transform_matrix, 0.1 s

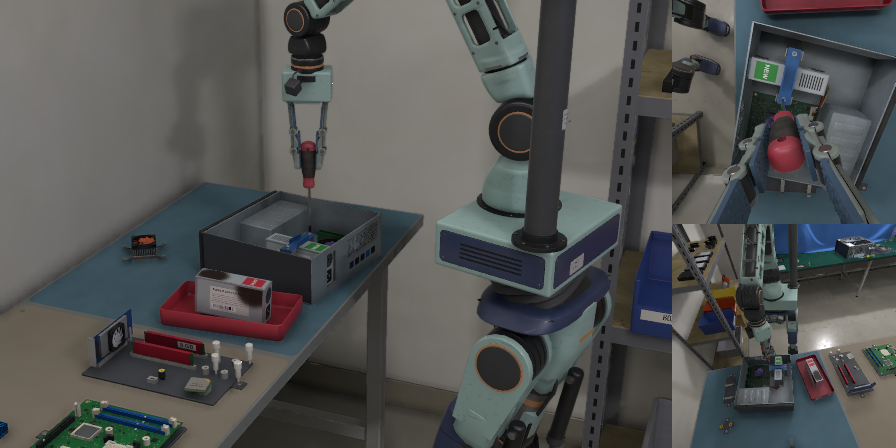R 485 32 262, 0 0 -100, 82 57 0, 29. Base. Camera -775 1574 945, 56 -73 -38, -79 -61 0
matrix: -0.568 0.823 0.002 0.485 0.823 0.568 -0.003 0.032 -0.004 0.000 -1.000 0.262; gripper: 0.029
base: 0.000 0.000 0.000

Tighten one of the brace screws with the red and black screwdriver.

matrix: -0.892 0.453 0.003 0.486 0.453 0.892 -0.002 0.033 -0.004 0.000 -1.000 0.263; gripper: 0.019
